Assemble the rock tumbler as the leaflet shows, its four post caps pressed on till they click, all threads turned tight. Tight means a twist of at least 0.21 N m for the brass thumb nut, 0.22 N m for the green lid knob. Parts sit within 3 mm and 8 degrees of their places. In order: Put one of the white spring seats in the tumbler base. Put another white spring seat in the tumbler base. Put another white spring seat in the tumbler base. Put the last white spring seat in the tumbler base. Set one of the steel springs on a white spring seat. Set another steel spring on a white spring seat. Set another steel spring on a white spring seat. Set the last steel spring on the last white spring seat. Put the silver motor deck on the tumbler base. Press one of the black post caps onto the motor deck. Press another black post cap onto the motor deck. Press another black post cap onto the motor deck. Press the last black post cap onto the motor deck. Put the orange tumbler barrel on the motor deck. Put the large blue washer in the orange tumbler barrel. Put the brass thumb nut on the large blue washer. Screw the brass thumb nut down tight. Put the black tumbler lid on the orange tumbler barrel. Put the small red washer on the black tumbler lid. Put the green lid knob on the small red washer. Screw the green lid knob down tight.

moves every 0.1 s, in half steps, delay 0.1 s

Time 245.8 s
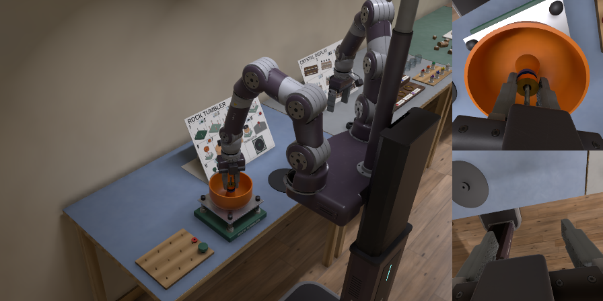C535 R611731664500600500570500571094e619621620 L501769578501600500401501484031e522647560

L501500498500594500490
L501500498501606498500
L501500498501608498500
L501500498501610498500
L501500498501610498500
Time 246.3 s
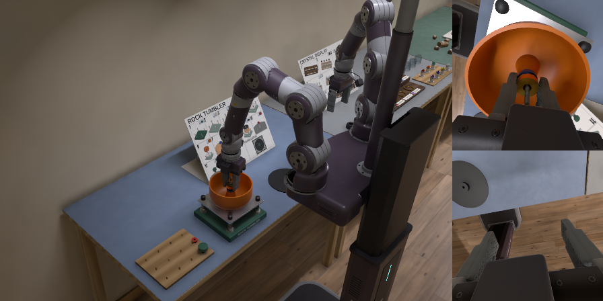C535 R611731664500600500570500571094e619621620 L501769578500600500429500570031e522647560

L501500498501610498500
L501500498500610500500
Re500498500 L501500498500610500500e504504495
L501500498501610498500
L501500498500610500500
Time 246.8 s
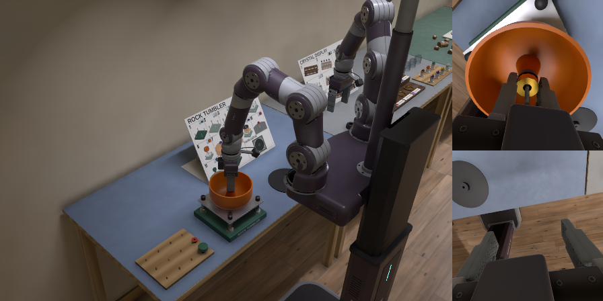C535 R611731664500600500570500571094e619621620 L502769578500600500512500599031e522647560

L501500498500608500500
L500500500501608498500
L500500500500610500500
L500500500500612500500
L500500500501610498500
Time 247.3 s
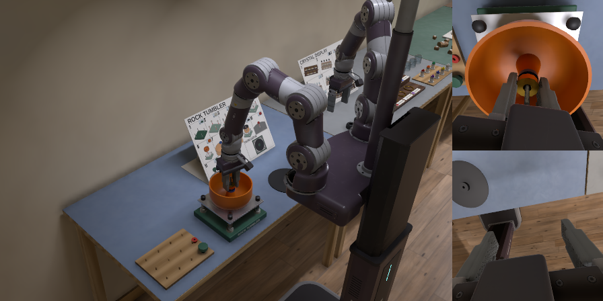C535 R611731664500600500570500571094e619621620 L501769578500600500590500544031e522647560

L500500500501610498500
L500500500501610498500
L502500501501610498500
Re500498500 L503500499501608498500e504504495
L503500499501610498500
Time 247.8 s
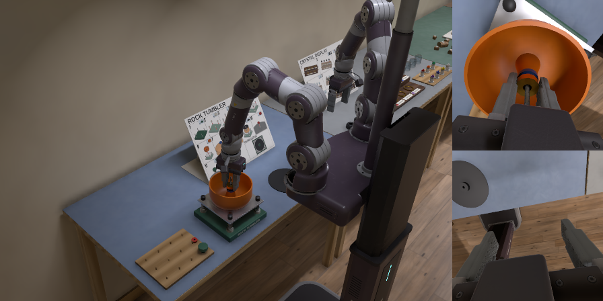C535 R611731664500600500570500571094e619621620 L501769578500600500579500439031e523647560

L503500499501610498500
L503500499501608498500
L503500499501608498500
L503500499501610498500
L503500499500592500500
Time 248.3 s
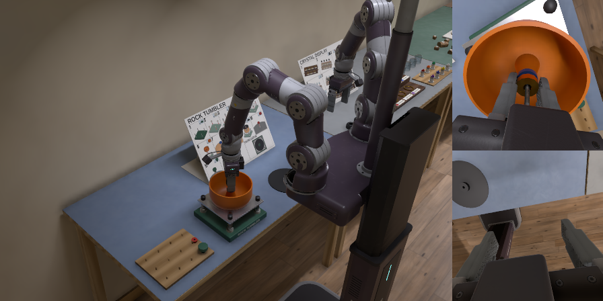C535 R611731664500600500570500571094e619621620 L501769578500600500501500400031e523647559

L503500499500552500500
L503500499500518500500
hold
hold
L501498498
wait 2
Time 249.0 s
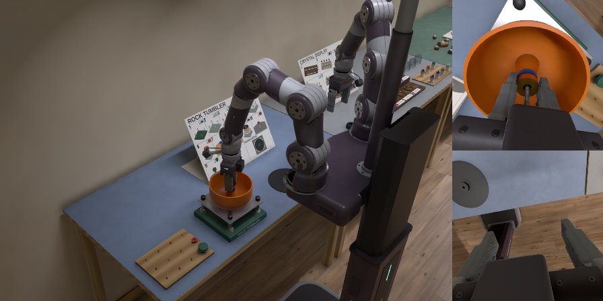C535 R611731664500600500570500571094e619621620 L501769578500600500468500405031e523647559

hold
L501498498500500500510
hold
hold
hold
L501500498500490500500
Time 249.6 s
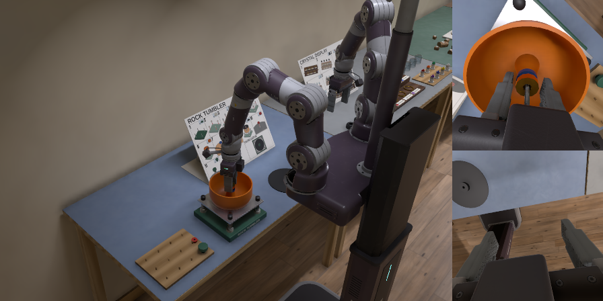C535 R611731664500600500570500571094e619621620 L501769578500600500468500405041e523647559

L503500499500450500500
L503500499500410500500
L501498498500394500500
L501498498500392500500
L501498498500390500500
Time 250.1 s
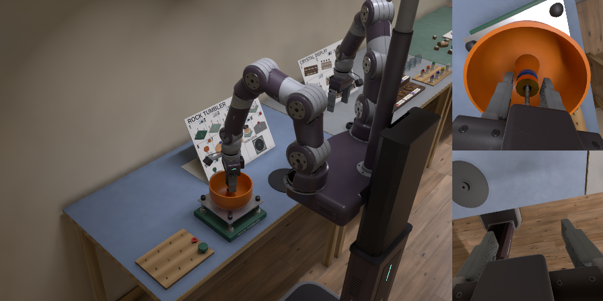C535 R611731664500600500570500571094e619621620 L501769578501600500540500408041e522647559

L501498498500390500500
L501498498500388500500
L501500498500390500500
L501500498498392499500
L501498498498392499500
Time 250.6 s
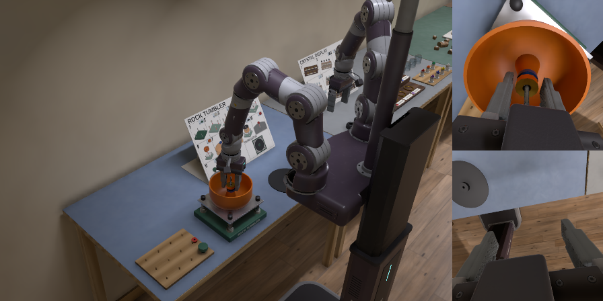C535 R611731664500600500570500571094e619621620 L502769578501600500599499485041e522647560

L501498498499390502500
L501500498499390502500
L501500498500390500500
L501498498500390500500
L501498498500390500500
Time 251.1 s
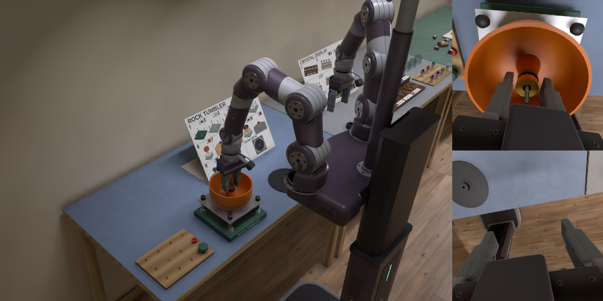C535 R611731664500600500570500571094e619621620 L501769578501600500573500568041e522647560

L501498498500390500500
L501498498500390500500
L500498500500390500500
L500500500500390500500
L501500498499392502500
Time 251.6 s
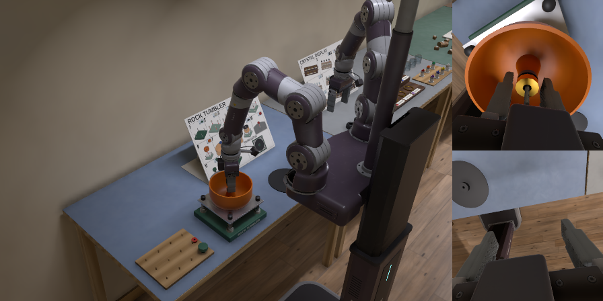C535 R611731664500600500570500571094e619621620 L501769578501600500471501596041e521647560

L501498498499392502500
L503498499500390500500
L503498499500390500500
L502498496500392500500
L501498498499390502500
